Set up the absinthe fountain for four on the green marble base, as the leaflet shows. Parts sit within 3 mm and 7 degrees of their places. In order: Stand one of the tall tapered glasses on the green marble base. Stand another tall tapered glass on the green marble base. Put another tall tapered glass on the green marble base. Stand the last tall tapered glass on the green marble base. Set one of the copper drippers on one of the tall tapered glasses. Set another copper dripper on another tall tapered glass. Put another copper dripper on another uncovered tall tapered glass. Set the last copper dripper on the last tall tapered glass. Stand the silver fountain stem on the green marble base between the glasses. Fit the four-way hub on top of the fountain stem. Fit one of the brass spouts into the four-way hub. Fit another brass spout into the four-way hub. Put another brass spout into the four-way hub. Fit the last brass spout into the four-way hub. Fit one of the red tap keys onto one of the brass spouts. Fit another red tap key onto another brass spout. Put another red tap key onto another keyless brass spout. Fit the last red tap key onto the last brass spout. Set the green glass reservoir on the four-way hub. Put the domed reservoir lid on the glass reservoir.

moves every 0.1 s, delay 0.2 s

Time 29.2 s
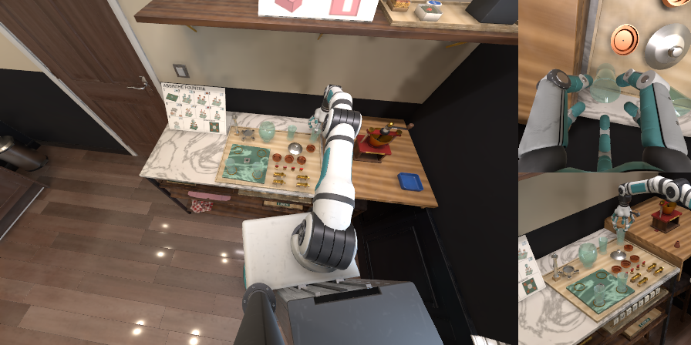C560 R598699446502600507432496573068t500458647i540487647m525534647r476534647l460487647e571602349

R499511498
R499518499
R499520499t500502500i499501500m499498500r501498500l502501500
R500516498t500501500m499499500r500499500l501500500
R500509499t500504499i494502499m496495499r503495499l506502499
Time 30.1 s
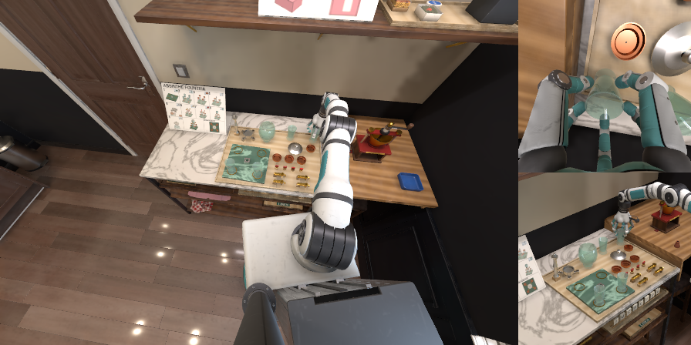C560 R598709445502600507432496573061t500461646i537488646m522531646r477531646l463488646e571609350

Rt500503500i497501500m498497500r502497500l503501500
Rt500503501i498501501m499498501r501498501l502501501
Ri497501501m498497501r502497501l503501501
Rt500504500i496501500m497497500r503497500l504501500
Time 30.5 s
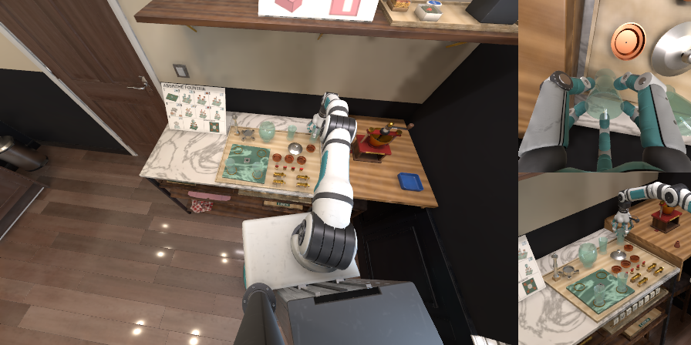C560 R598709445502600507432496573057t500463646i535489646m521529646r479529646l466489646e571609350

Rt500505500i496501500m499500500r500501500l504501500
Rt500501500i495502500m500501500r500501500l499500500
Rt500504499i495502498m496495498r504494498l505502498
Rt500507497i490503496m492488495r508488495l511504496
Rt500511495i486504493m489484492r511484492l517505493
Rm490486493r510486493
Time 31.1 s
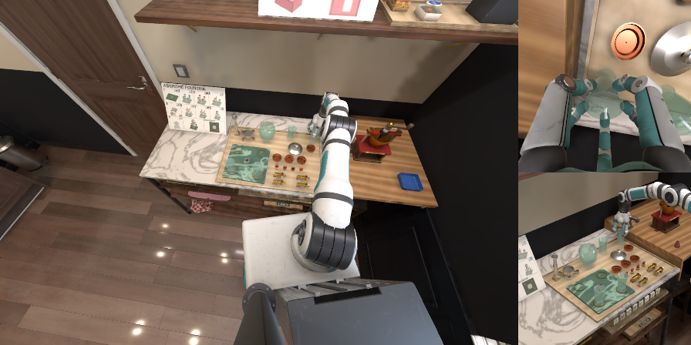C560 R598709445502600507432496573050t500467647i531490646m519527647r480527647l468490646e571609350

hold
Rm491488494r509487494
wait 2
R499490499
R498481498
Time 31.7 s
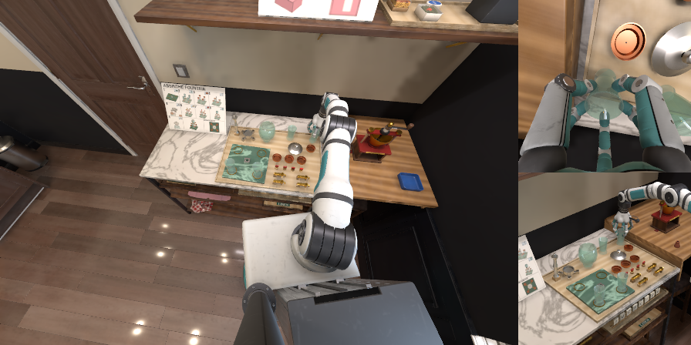C560 R598709445502600507432496573049t500468646i530490646m519526646r481527646l469490646e571609350

R490473495
R480470492500501500500
R466473488500502500500
R454481483
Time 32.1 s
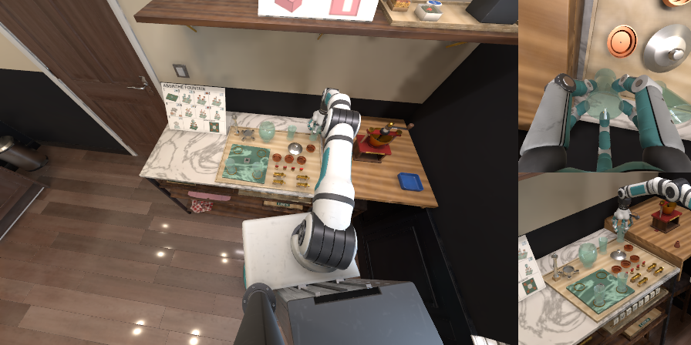C560 R594699444502600507433496574049t500468646i530490646m519526646r481526646l469490646e568597349

R448488480499501500500
R447493480499502500500
R448497481500502500500
R448498481500502500500
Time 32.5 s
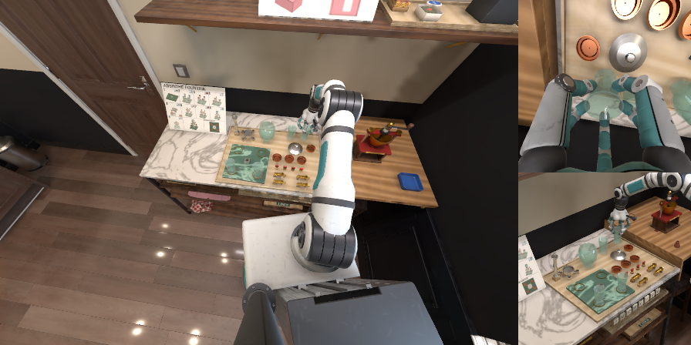C560 R573694437502600506435497576049t500468646i530490646m519526646r481526646l469490646e558580345

R448498480500502500500
R448498480500502500500
R448498480499502501500
R448499481499502501500
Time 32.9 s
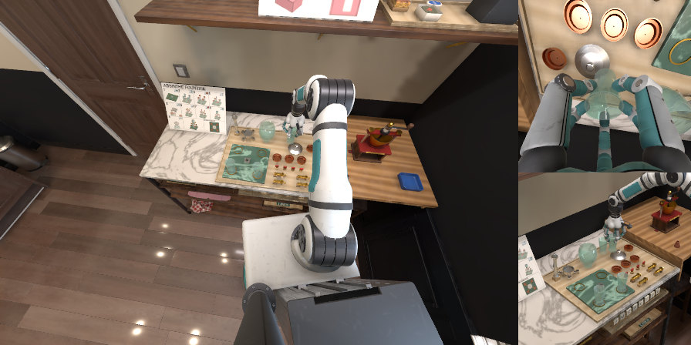C560 R550694429503600507437497577049t500468646i530490646m519526646r481526646l469490646e547571342

R448500481
R449499481500501500500
R450501481500502500500
R454504483
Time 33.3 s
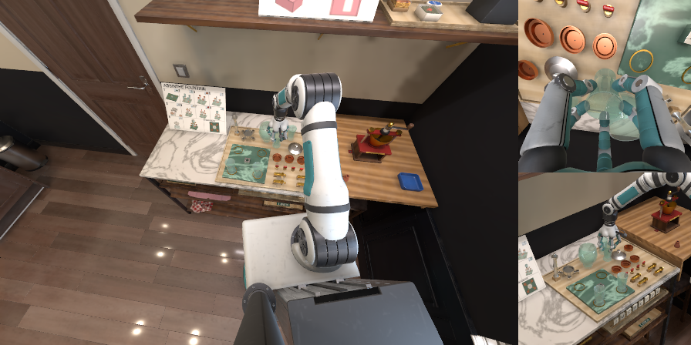C560 R527694421503600506439497579049t500468646i530490646m519526646r481526646l469490646e536567339

R464508486
R476512490
R489513495
R498511498
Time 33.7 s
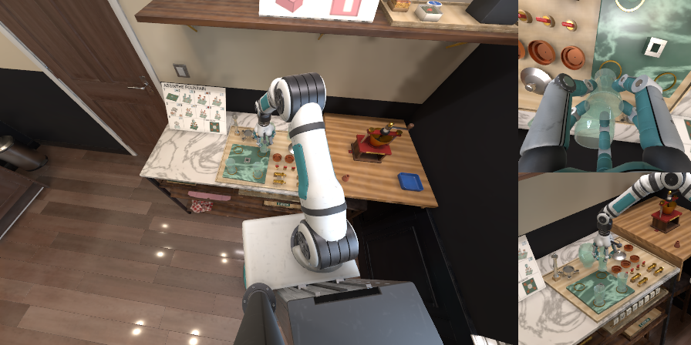C560 R511698415503600506440497580049t500468646i530490646m519526646r481526646l469490646e528568338

hold
R501500499
hold
R501499499500501500500
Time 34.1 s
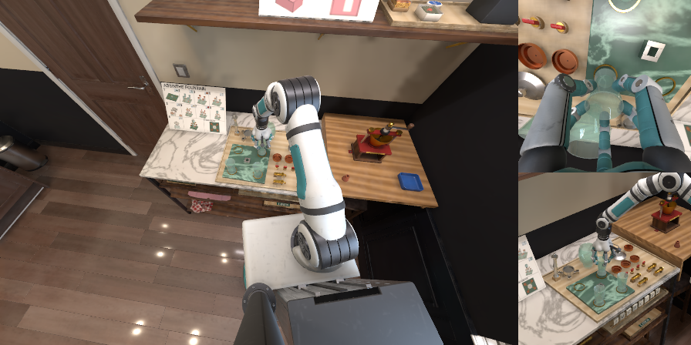C560 R509701415503600506440497580049t500468646i530490646m519526646r481526646l469490646e527570338

hold
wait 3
R502498499
R503498499m492487495r508487495l515506494
hold
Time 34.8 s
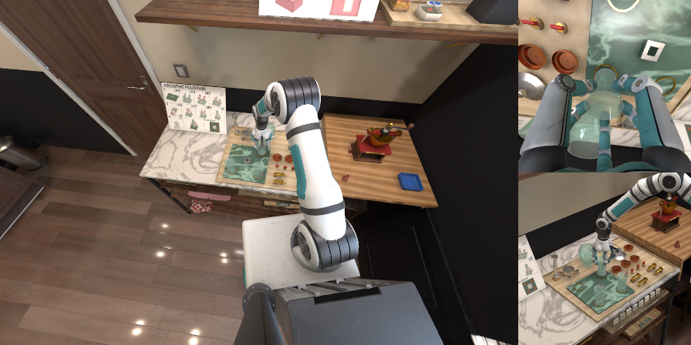C560 R509701415503600506440497580049t500468646i530490646m519526646r481526646l469490646e527570339

hold
hold
R501504500
R501509499
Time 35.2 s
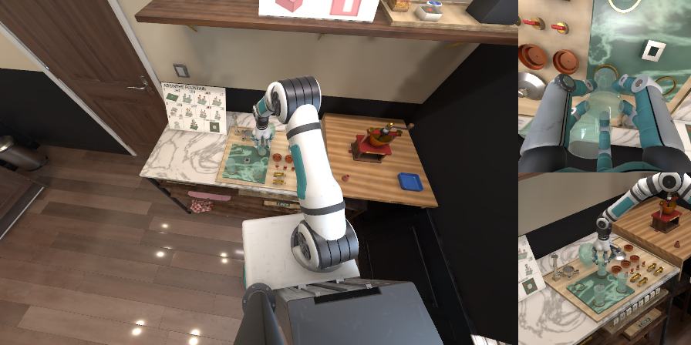C560 R510701415503600506440497580049t500468646i530490646m519526646r481527646l469490646e527570339

R501510499
R501508499
R501504499
hold
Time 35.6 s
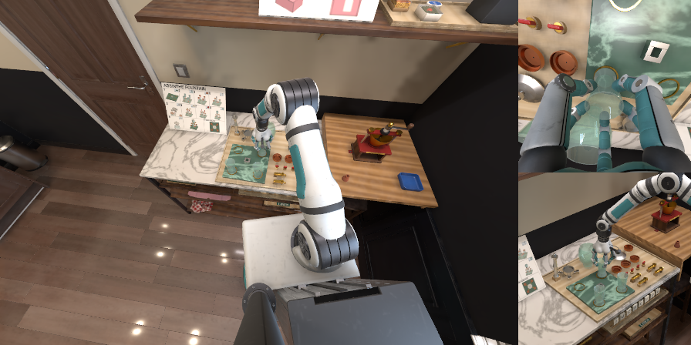C560 R510705415503600506440497580049t500468646i530490646m519526646r481527646l469490646e527572340

hold
R502498499m491487494r508486494
R502495499
R501492499
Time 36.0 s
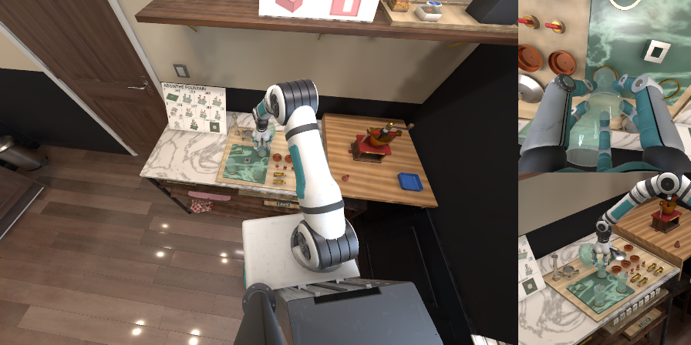C560 R510705416503600506440497580049t500468646i530490646m519526647r481527646l469490646e527572340

R501490498
hold
R501497499
hold
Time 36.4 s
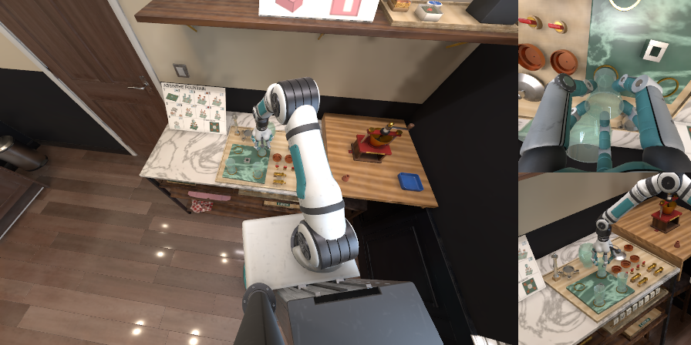C560 R510702415503600506440497580049t500468646i530490646m519526647r481527646l469490646e527570339

hold
hold
hold
hold
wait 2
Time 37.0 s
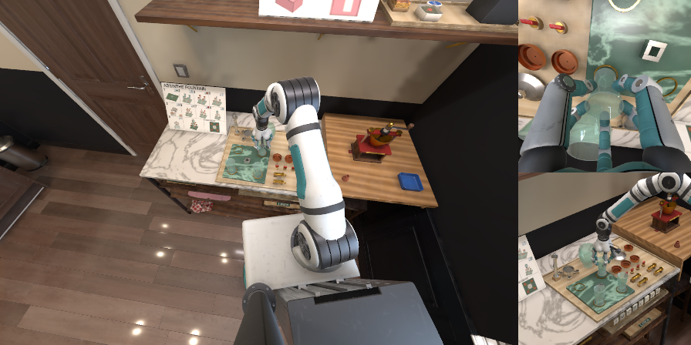C560 R510702415503600506440497580049t500468646i530490646m519526647r481527646l469490646e527570339

R501503499501500501500
R502506499501500502500
R502507499i487505495m490487493l515504494
R501506499
hold
R501500499501500500500
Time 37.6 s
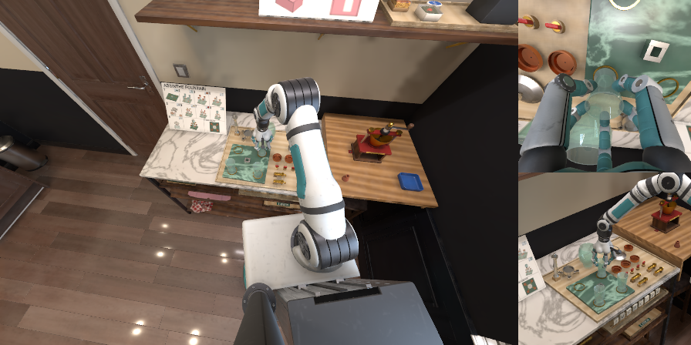C560 R510705415502600506441496580049t500468646i530490646m519526646r481527646l469490646e527572340

hold
hold
Rt500508497i490503496m493490496r506490496l511504496
Rt500503499i496501499m498497499r502496499l504501499
